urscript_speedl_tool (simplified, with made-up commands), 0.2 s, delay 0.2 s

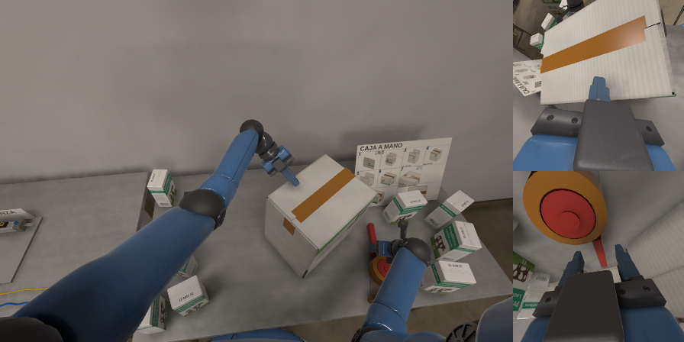R 467 886 329, 6 93 37, -99 0 15, 60. L 130 654 475, 65 67 -37, -76 53 -37, 0. Base. Head 0 52. Camera 975, 0 78 62, 100 0 0

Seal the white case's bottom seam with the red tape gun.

right: speedl(in_tool([-0.004, -0.002, 0.093, 0.00, 0.00, 0.00]), a=5)
right: rq_move(92)
left: speedl(in_tool([0.000, 0.000, 0.000, 0.00, 0.00, 0.00]), a=5)
left: rq_move(254)
set_base([0.000, 0.000, 0.00])
set_head([0.00, 0.00])
